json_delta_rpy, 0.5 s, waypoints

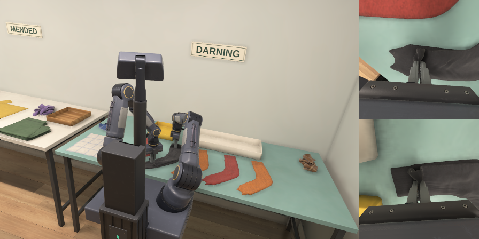R 609 15 27, 0 0 -100, -98 -18 0, 4. L 361 94 27, 0 0 -100, 72 -70 0, 4. Base. Camera -788 -362 861, 89 23 -40, 28 -96 8

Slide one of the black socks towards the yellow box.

{"right": {"position": {"x": 0.0, "y": 2.2, "z": -3.1}, "grip": 0.05}, "left": {"position": {"x": -0.1, "y": 1.8, "z": -3.5}, "rotation": {"roll": 0.1, "pitch": 0.0, "yaw": 0.0}, "grip": 0.04}, "base": {"forward": 0.0, "left": 0.1, "turn_left": 0.0}}
